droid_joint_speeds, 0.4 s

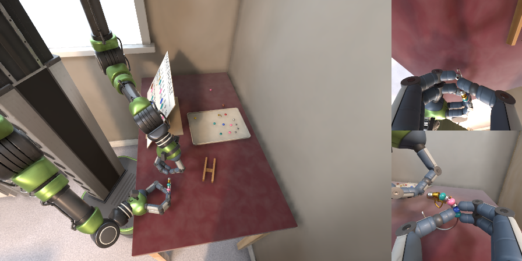R joints 15 0 45 85 -87 -52, 465 -97 64, 80 60 0, 59 -79 16, 5, tips 0 -11 128, 12 11 130, -12 11 130. L joints -35 -8 96 -19 -45 -133, 431 -27 79, 6 -25 -97, 100 -3 7, 0, tips 0 9 129, 12 -9 131, -12 -6 130. Torso joints 755. Base. Camera 625 -303 732, -20 61 -77, 94 35 2

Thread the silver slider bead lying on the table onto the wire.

[0.00, 0.00, 0.00, 0.00, 0.00, 0.00, 1.00, 0.000, 0.000, 0.000, 0.000, 0.000, 0.000, 0.000, 0.000, 0.000, -0.01, 0.00, 0.00, -0.01, 0.01, -0.01, 1.00, 0.000, 0.000, 0.000, 0.000, 0.000, 0.000, 0.000, 0.000, 0.000, 0.000, 0.000, 0.000, 0.000]
